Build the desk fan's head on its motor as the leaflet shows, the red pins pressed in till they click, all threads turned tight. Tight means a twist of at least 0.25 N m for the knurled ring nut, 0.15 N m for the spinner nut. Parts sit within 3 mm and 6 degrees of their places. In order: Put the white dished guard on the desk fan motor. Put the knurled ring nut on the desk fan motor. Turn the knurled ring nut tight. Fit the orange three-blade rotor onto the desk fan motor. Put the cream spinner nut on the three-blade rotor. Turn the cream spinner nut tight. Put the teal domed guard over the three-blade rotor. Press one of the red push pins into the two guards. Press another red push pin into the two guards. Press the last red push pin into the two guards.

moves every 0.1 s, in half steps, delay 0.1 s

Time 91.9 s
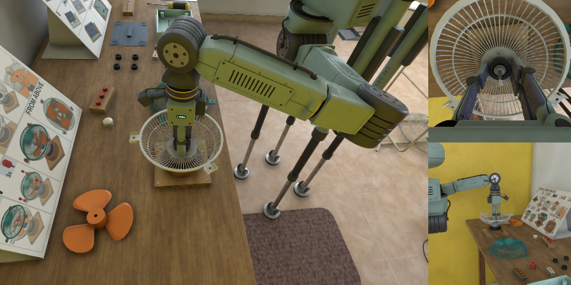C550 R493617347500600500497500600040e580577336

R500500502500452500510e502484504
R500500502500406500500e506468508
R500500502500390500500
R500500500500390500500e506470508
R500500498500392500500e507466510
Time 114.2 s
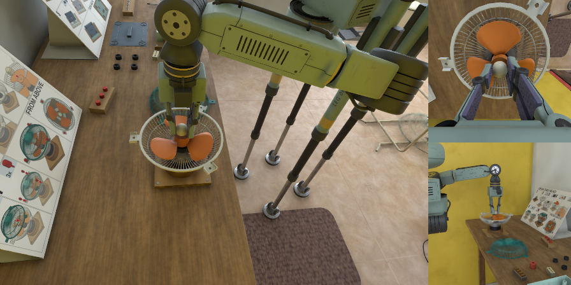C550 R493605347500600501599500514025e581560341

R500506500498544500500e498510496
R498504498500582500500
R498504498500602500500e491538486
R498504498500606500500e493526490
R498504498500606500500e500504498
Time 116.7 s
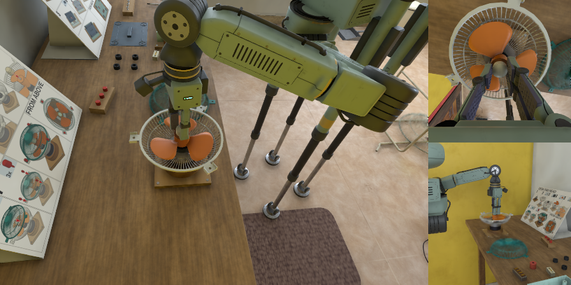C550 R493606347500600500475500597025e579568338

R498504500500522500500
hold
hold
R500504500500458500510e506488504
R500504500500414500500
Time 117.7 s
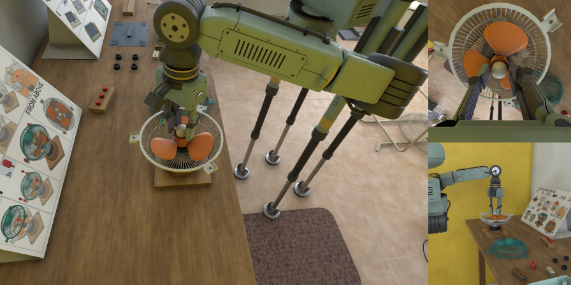C550 R493606347500600501413500549035e581562340

R500500500500402500500e504488506
R500500500500402500500
R500500498500400500500e500504498
R500498500498398500500
R500500500500402500500e500508496
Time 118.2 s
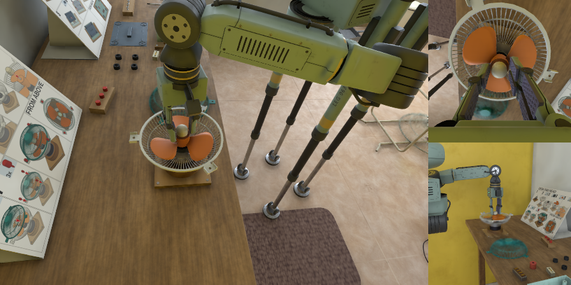C550 R493606347500600500414500449035e582558342

R500500500500398500500
R500502500500400500500e500500500
R500500500500398500500e500500500
R500500500500400500500e498504498
R500500500500402500500e498502500
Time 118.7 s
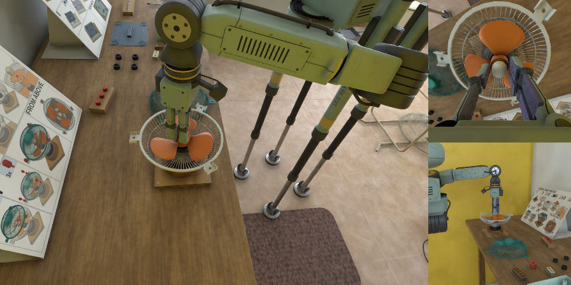C550 R493606347500600500483500401035e582558342

R500500500500400500500
R500500500500398500500e500500500
R500498500500398500500
R500500500500400500500e498504498
R500500500500400500500e498506498
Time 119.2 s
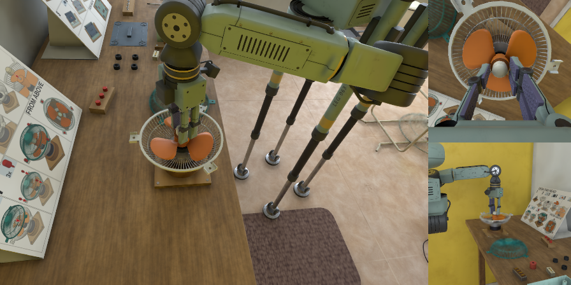C550 R493606347500600500577500436035e582558342

R500500500500400500500e498508496
R500500500500414500486
R500500500500484500500
R500500500500562500500
R500502500500594500500e493536486
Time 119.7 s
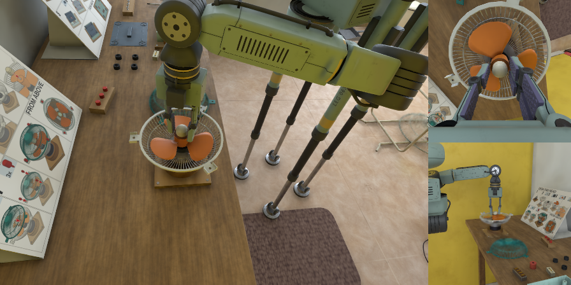C550 R493606347500600500596500473035e582559341

R500502500500600500500
R500500500500600500500e489532489
R500500500500600500500e496508496
R500500500500602500500e498498500
R500500500500598500500e498502500
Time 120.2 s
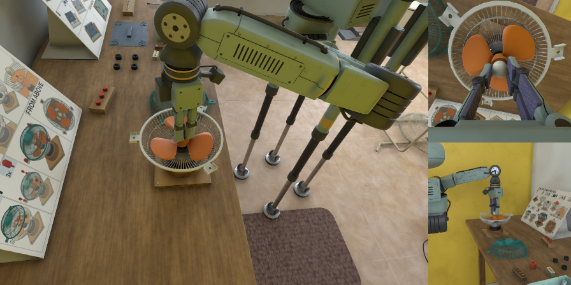C550 R493606347500600500524501403025e580567338

R500500500500600500500e500494502
R500500498500600500493e498500500
R500500498498600500504e502494502
R500500498498600500500e500500500
R500500498500602500500e498506498
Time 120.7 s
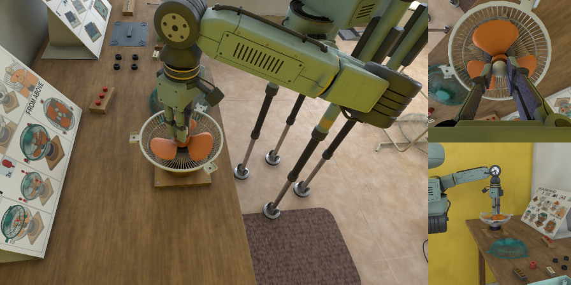C550 R493606347500600501443500418025e580566339

R500500498500600500500e502500500
R500500498500600500500e500504498
R500500496500600500500e502494502
R500500496500602502500e502496502
R498500496500600502500e502496502
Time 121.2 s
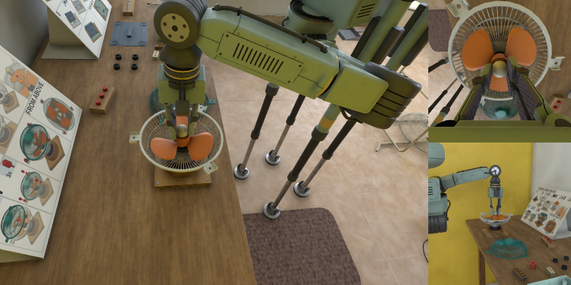C550 R493606347500600501401500510025e580567338

R498500496498598502500e500500500
R498500498498600502500e498510496
R498500498500600502500e500500500
R498500498500602502500e500500500
R496500498500600502500e494518494
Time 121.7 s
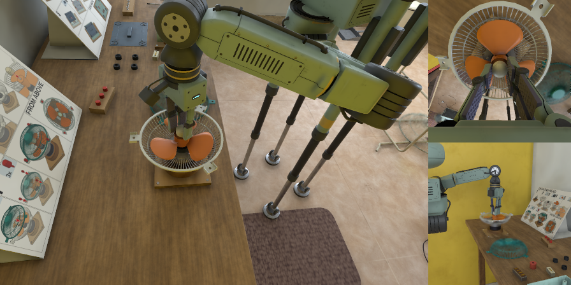C550 R493606347500600500442500582025e580567338

R496500498500592502500
R496500498500558502500e494520494
hold
hold
hold
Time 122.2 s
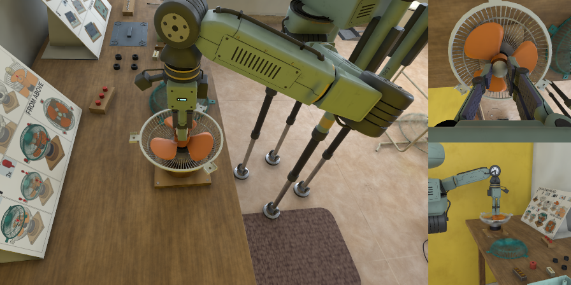C550 R493606347501600500493500600025e579571337

R496500500500456502510e504488504
R496500500500414502500e509470510
R498500498500398500500
R500500500500398500500e509468512
R500500500500398500500
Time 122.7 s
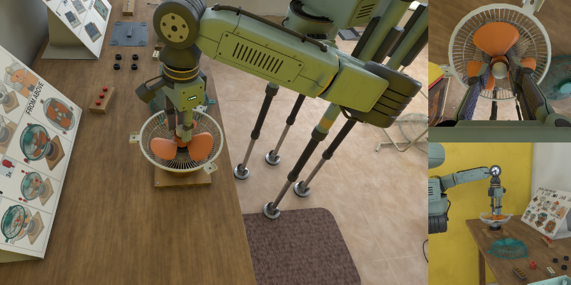C550 R493607347500600500430500572035e580564339

R500498500500400500500e511464513
R500500500500400500500
R500500500500400500500e504488506
R500500500500402500500
R500500500500400500500e502504498
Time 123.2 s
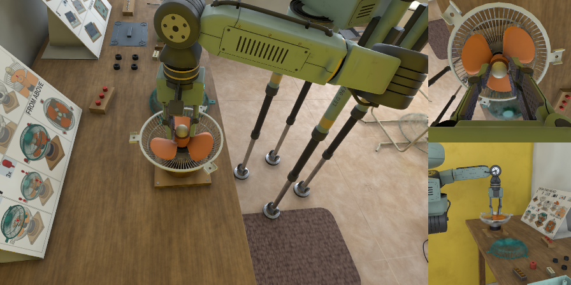C550 R493606347500600501401500485035e582558342

R500500500498400500500
R500500500500400500500e500500500
R500500500500400500500e502502500
R500500500500402500500e500506498
R500500500500400500500e500500500
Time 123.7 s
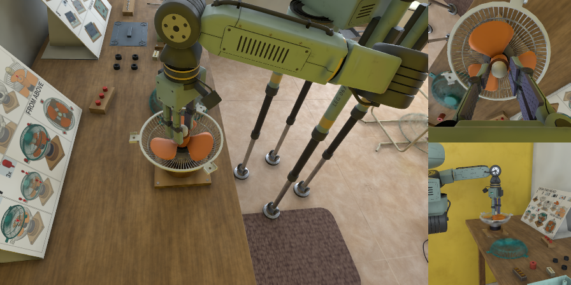C550 R493606347500600500456500410035e582558342

R500500500500400500500e500504498
R500500500500400500500e500504498
R500500500500398500500
R500500500500398500500e500498500
R500500500500400500500e500504498
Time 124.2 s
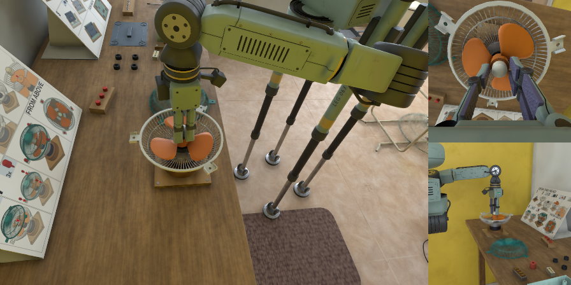C550 R493606347500600500539500408035e582558342

R500500500500400500500e498506498
R500500500500398500500
R500500500500400500500e500500500
R500500500500412500486
R500500500500484500500
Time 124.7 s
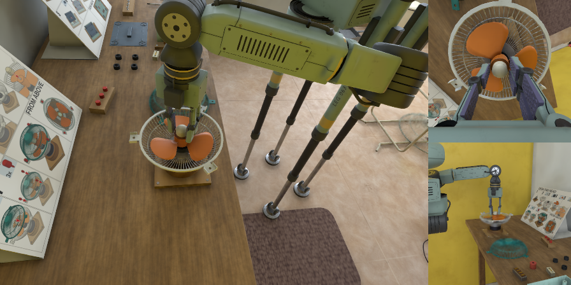C550 R493606347500600500597500477035e582558342

R500500500500560500500
R500500500500594500500
R500502500500602500500e491536486
R500502500500604500500
R500502500500600500493e498506498
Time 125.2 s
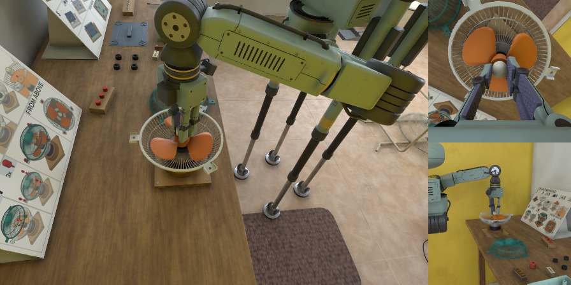C550 R493606347500600500559500419025e580567338

R500502500500600500504e500498500
R500500500500600500500e498506498
R500502498500600500500e500500500
R500502498500600500500e498506498
R500500498500598500500e500494502
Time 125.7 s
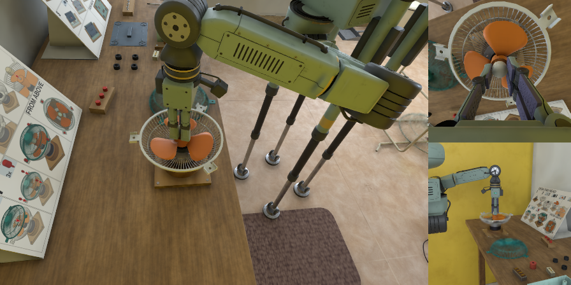C550 R493606347500600500477500403025e580567338

R500500498500602500500e500496502
R500500498500602500500e500496502
R500500498500600500500e500494502
R498500498500600500500e496508496
R498502498500600500500e498500500
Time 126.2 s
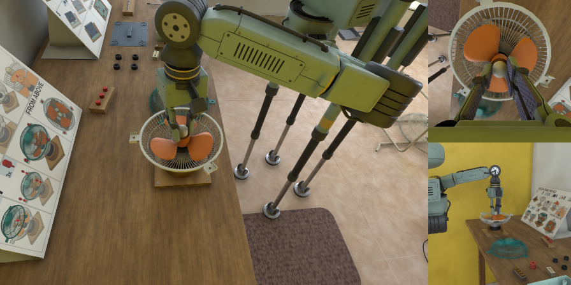C550 R493606347500600500404500472025e580567338

R498500498500600500500e500500500
R498500498500600500500e500494502
R498500498500598500500e500494502
R498500498500600500500e496510496
R498500498500602500500e500500500
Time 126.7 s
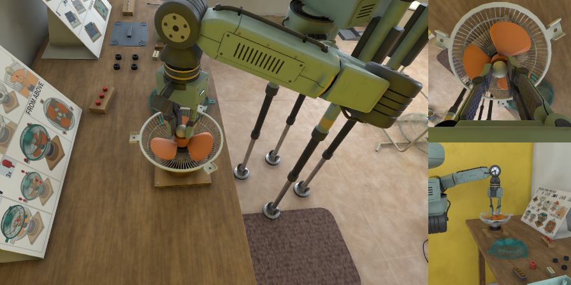C550 R493606347500600500422500562025e580568338

R498500498500600500500e500498500
R498500498500600502500e496518494
R498500498500594502500
R498500500500556500500
R498500500500520500500
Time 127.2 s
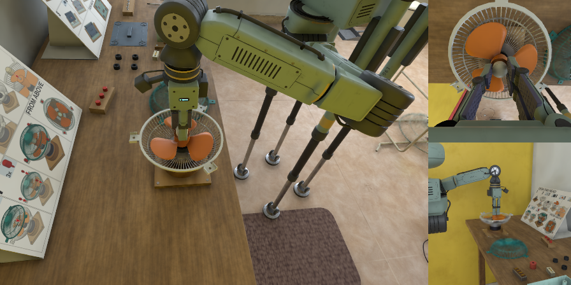C550 R493606347500600500492500600025e579571337

hold
hold
R498500500500458500510e506480506
R498500500500414500500
R498500500500398502500e513466511
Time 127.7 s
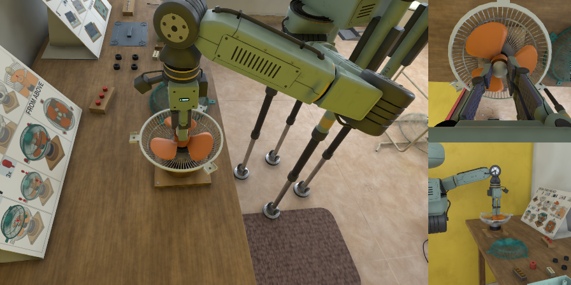C550 R493606347500600500472500596028e579570337

R500500500500400500500
R502500500500400500500e511462513
R500500498498400500500
R500500500500398500500e509462516
R500500500500402500500e504488506
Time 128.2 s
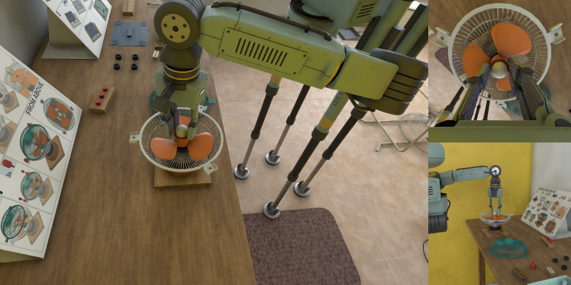C550 R493607347500600500405500532035e581560341

R500500500500398500500
R500500500500400500500e500506498
R500500500500398500500
R500500500500400500500e500502500
R500500500500400500500e500500500
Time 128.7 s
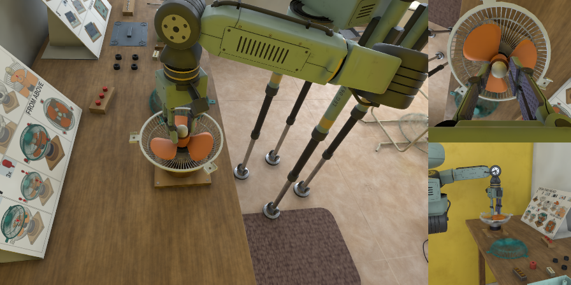C550 R493607347500600500419500441035e582558342

R500500500500398500500e500508496
R500500500500400500500
R500500500500398500500e500492504
R500500500500400500500e500502500
R500500500500400500500e500504498
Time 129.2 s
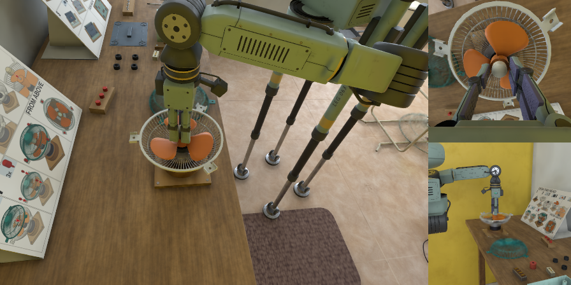C550 R493606347500600500502500400035e582558342

R500500500500400500500e498506496
R500500500500400500500
R500500500500400500500e500500500
R500500500500400500500
R500500500500400500500e498506498
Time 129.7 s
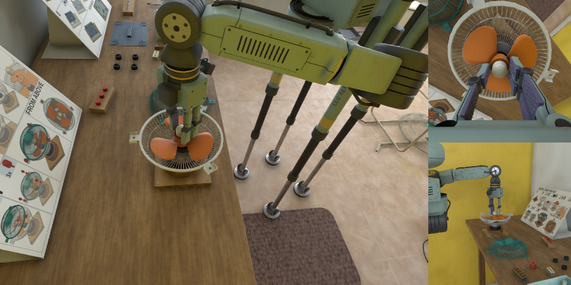C550 R493607347500600500587500451035e582558342

R500500500500412500486
R500500500500486500500
R500500500500558500500
R500502500502594500500
R500502500500602500500e491536486
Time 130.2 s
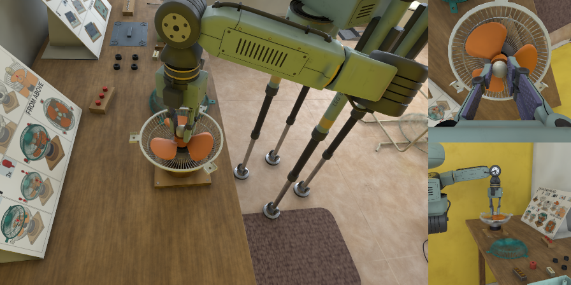C550 R493606347500600500590500457026e581561340

R500502500500604500500
R500502500500602500493e498506498
R500502500500600500504e502496502
R500502500500602500500e502494502
R500502498500602500500e502498500
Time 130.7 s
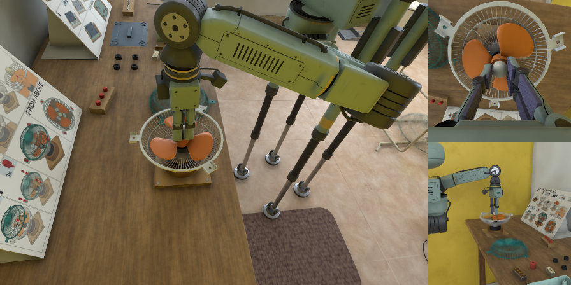C550 R493606347500600500516500401025e580567339

R500502498500602500500e498510496
R500502498500598500500e500500500
R500502498500598500500e500500500
R500502498500600500500e500496502
R500502498500600500500e502496502
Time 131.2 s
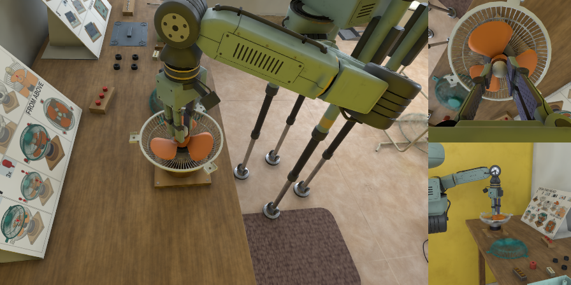C550 R493606347500600500429500430025e580567338

R500502498500602500500e498512496
R498502498500600500500e500500500
R498502498500600500500e500500500
R498502498500600500500e500500500
R498502498500600500500e500494502
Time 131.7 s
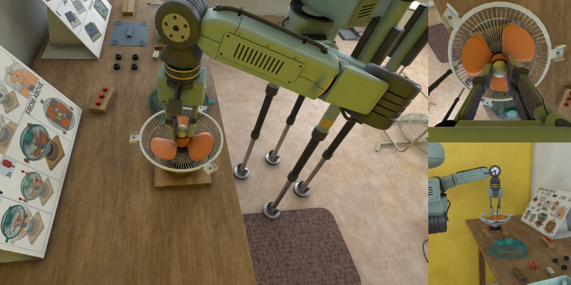C550 R493607347500600500404500529025e580567338

R498502498500600500500e498500500
R498502498500602500500e500494502
R498502498500600500500e498506498
R498502498500598500500e492524492
R498502498500594500500
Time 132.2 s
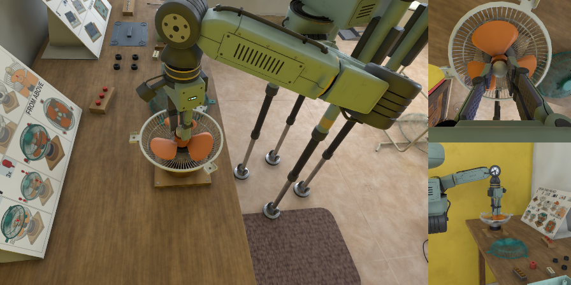C550 R493607347500600500467500594025e580569338

R498502500500560500500
hold
hold
hold
R498502500500458500510e506480506
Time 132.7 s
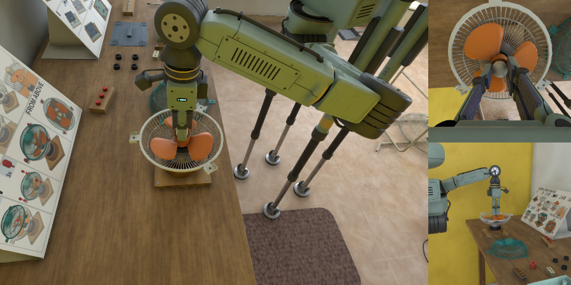C550 R493607347500600500493500600025e579572337

R498502500500414500500
R498500500500398500500e509468510
R498500498500400500500e511464511
R500498500500398500500
R500500500500400500500e511466513
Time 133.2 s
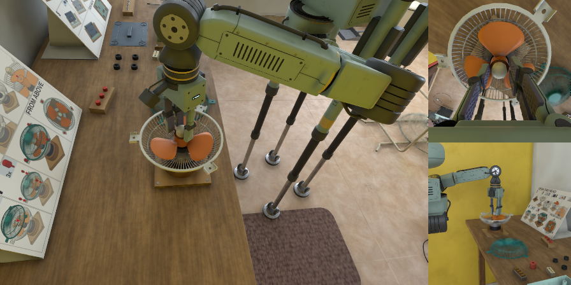C550 R493607347500600500418500557035e581563340

R500500500500400500500
R502500500500398500500e504486506
R500500500500398500500
R500500500500398500500e502498502
R500500500498398500500e500500500
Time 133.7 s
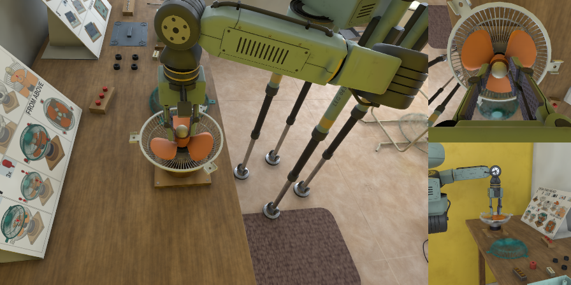C550 R493607347500600501403500475035e582558342

R500500500500400500500e500506498
R500500500500400500500e500500500
R500500500500398500500e500494502
R500500500500400500500e500500500
R500500500500402500500e500502500
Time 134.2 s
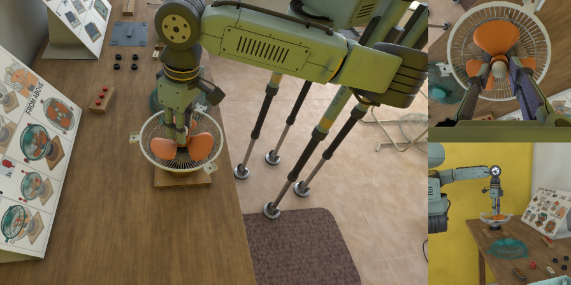C550 R493607347500600500465500406035e582558342

R500500500500402500500e498506498
R500500500500398500500
R500500500500398500500e500500500
R500500500500398500500
R500500500500402500500e498506496
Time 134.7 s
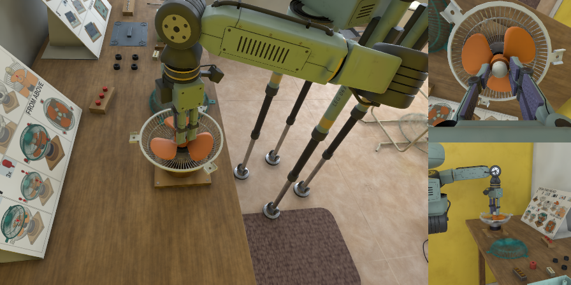C550 R493607347500600500564500423035e582558342

R500500500500400500500
R500500500500400500500e498508496
R500500500500412500486
R500500500500486500500
R500500500500560500500
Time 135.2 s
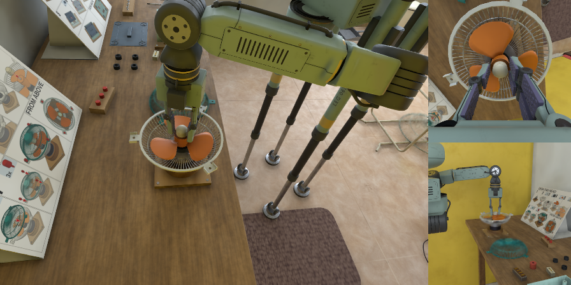C550 R493607347500600500599500485031e582559341

R500502500500594500500
R500502500500600500500e491534488
R500502500500602500500
R500502500500602500493e498506498
R500502500500600500504e500498500
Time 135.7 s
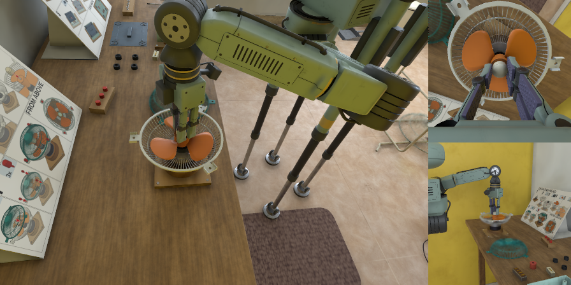C550 R493607347500600500552500414025e580568338

R500502498500602500500e502494502
R500502498500600500500e500496502
R500502498500600500500e498512496
R500502498500602500500e500500500
R500502498500598500500e500498500
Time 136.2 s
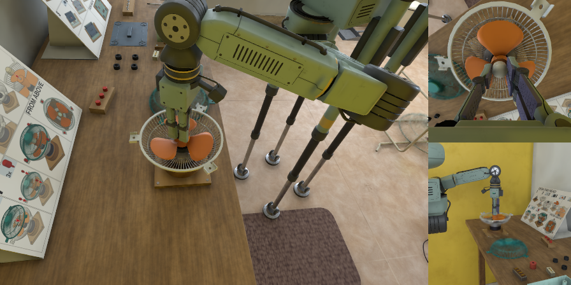C550 R493607347500600500459500409025e580568338

R500502498500602500500e500496502
R498502498500600500500e500496502
R498502498500600500500e498500500
R498502498500602500500e500498500
R498502498500600500500e498506498
